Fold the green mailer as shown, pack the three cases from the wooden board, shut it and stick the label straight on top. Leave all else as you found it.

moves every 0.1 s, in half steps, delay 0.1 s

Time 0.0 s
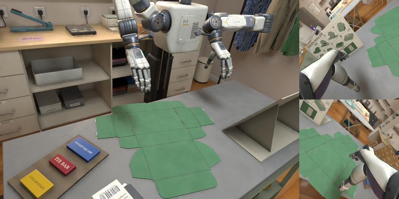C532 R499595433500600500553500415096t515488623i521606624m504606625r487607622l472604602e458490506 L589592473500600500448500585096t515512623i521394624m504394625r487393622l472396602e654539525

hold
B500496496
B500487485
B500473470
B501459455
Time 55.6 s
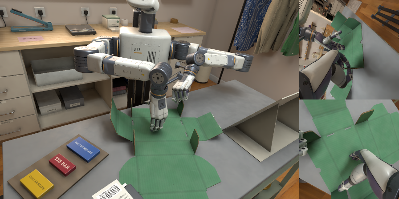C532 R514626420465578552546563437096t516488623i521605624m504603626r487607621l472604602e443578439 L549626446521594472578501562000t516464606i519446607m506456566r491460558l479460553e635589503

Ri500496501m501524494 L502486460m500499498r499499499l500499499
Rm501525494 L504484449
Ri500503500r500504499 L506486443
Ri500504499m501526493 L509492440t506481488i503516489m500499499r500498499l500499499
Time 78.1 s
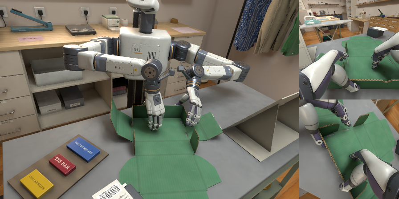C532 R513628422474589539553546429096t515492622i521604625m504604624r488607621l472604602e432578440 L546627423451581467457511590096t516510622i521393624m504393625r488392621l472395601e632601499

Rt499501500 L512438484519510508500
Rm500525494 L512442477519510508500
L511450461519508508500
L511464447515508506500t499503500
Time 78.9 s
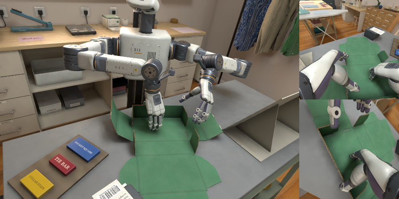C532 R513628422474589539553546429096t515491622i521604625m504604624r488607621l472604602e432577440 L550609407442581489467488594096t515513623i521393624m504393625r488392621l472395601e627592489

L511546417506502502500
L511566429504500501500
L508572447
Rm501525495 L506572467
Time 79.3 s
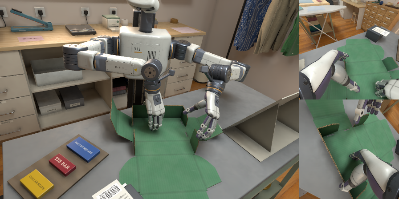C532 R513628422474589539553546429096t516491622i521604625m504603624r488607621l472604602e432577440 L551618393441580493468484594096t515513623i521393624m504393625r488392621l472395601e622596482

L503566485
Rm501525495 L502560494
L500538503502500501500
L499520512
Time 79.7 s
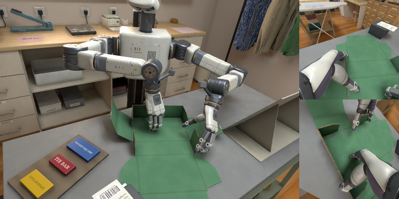C532 R513628422474589539553546429096t516491622i521604625m504603625r488607621l472604602e432577440 L552629391441580493468485593096t515513623i521393624m504393625r488392621l472395601e622601483

L498504516
L499500519
L498496520i499504501
L495492521i498506502
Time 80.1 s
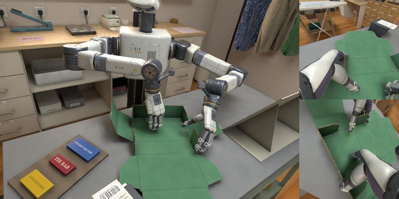C532 R513629422474589539553546429096t516491622i521604625m504603625r488607621l472604602e432577440 L552629394441580493468485594096t515513623i522389622m504391624r488392621l472395601e624601485

L497484518
L496484519i498508503m500505501
L496482519i498510504m500505501e509486509
Rm500526494 L496482519i498513505m500504501e509484509
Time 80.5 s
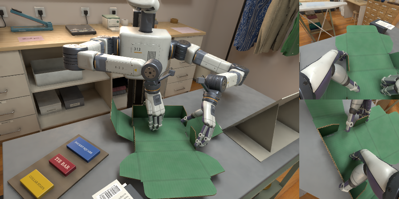C532 R513629422474589539553546429096t516491622i521604625m504603625r488607621l472604602e432577440 L551626398441580493468485593096t515513623i522386621m504391624r488392621l472395601e625600487

L496490512i498515506
Li497516506
Rm500526494 Li497516506
Li497516505
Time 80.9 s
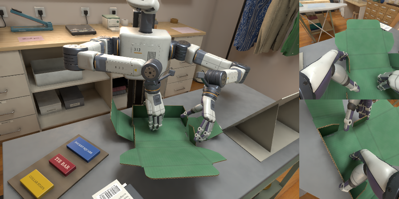C532 R513629422474589539553546429096t516491622i521604625m504603625r488607621l472604602e432578440 L551622400441580492468485593096t515513623i523388622m504394625r488392621l472395601e626597488

Li497517505m501500500
Rm500527494 Li496517505m501499500
Li496518505
Li496518505m501498500
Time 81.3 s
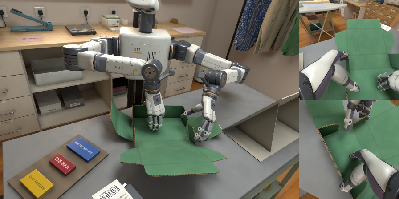C532 R513629422474589539553546429096t516491622i521604625m504603625r488607621l472604602e432577440 L551622400441580492468485594096t515513623i522390623m504394625r488392621l472395601e626597488

Li496519505
Li496520505
hold
Li496520505m501499499
Rm500527493 Li496520505
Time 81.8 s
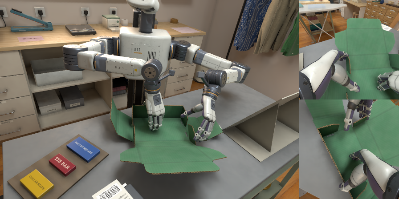C532 R513629422474589539553546429096t516491622i521604625m504603625r488607621l472604602e432577440 L551622400441580492468486594096t515513623i522392623m504393625r488392621l472395601e626597488

hold
Li495520505m500499500
Rm500528493 Li495518504
L496514502
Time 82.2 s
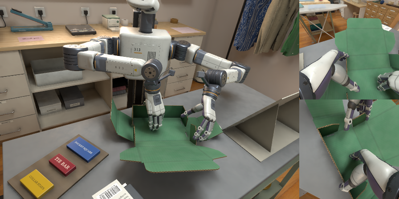C532 R513629422474589539553546429096t516491622i521604625m504603624r488607621l472604602e432578440 L551621400441580492468486594096t515513623i522396625m503392624r488392621l472395601e626597488

Li495514503
Li495512502m502500501
Li495511502
Li495511502m503501501
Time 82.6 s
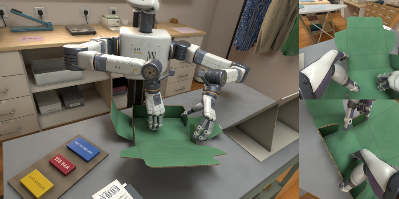C532 R513628422474589539553546429096t516491622i521604625m504603624r488607621l472604602e432578440 L551621401441580491468486594096t515513623i521398625m503391625r488392621l472395601e626597488

Li495509502
Li495508502
Rm500527493 Li495508501m503502500
Li495509502m503503500
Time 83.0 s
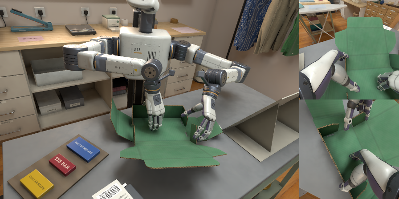C532 R513628422474589539553546429096t516491622i521604625m504603624r488607621l472604602e432578440 L551621401441580491468486594096t515513623i521395624m503391625r488392621l472395601e626597488

Li495509502
Rm500527494 Li495507501
Li495506501m504502501
Rm500526494
Li495505500
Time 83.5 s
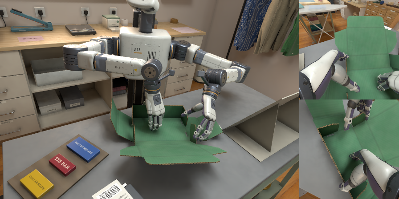C532 R513628422474589539553546429096t516491622i521604625m504604624r488607621l472604602e432578440 L551621401441580491468486594096t515513623i521397625m503392625r488392621l472395601e626597488

Li495504500m504502500
L493512510i495502499
L492506521i495501499
L492502529i495500499
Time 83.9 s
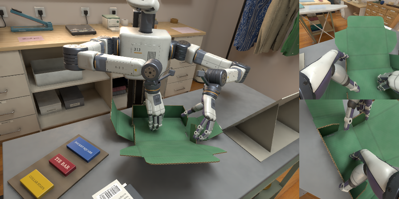C532 R513629422474589539553546429096t516491622i521604625m504603624r488607621l472604602e432578440 L551621402441580491467486594096t515513623i521396625m504391624r488392621l472395601e627597489

L492502531i495499498
L492504529i495497498m503507502
Rm501526494 L491504530i496496497m503509502
L492506529i497495497m503511503
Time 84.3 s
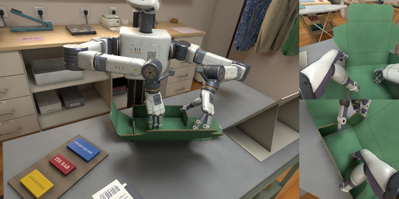C532 R513628422474589539553546429096t516491622i521604625m504603624r488607621l472604602e432578440 L550619408441580491467486593096t515513623i519395624m505386623r488392621l472395601e629596492

L492508531i497494496m502513503
L492510531i498493496m502515503
L492510531i498492495m502517503
L493512530i497491495m503518503
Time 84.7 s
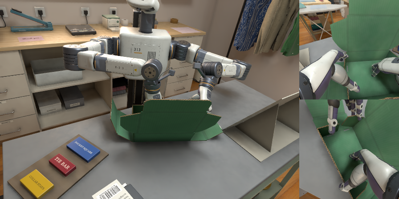C532 R513628422474589539553546429096t516491622i521604625m504604624r488607621l472604602e432578440 L549618413441580492467486593096t515513623i520394624m504386623r488392621l472395601e630596495

L493514530i497491495m503518503
L495516528506502502500i496490494m503518503
L496518527i496490494m504518503
L497524518492500497500i495490494m504517502
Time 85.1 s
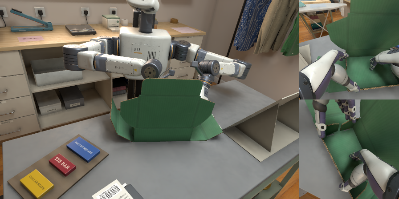C532 R513628422474589539553546429096t516491622i521604625m504604624r488607621l472604602e432578440 L548620420441580493468485594096t515513623i523392623m503390624r488392621l472395601e632596498

L498532513477500494500i493493495
L499536509468500490500i491495496e510512527
Rm500525494 L497536508468498490500i491497497m505515502
L490532503480488493500i490498497
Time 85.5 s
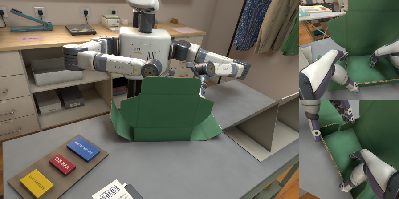C532 R513629422474589539553546429096t516491622i521604625m504603624r488607621l472604602e432578441 L548623423446581478468504595096t515514622i526385620m503394625r488392621l472395601e635599503

Rm500525495 L485524497494476498500i489499498m505513502
L486520495502478501500i488500499m505512502
Li488501499
Lt501498501i487501499
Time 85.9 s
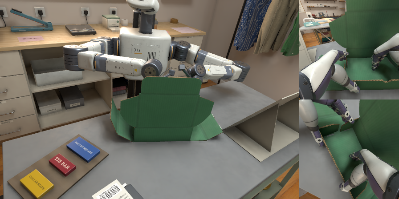C532 R513628422474589539553547429096t515492622i521604625m504603624r488607621l472604602e432578440 L546625422452580465458514590096t514515622i526385620m503395625r488392621l472395601e633601499

L501516496508498503500i487502499m505511502
Lt501497501i486503499
Li485503499m506510501
Rt500500501 Lt502496501i485503499
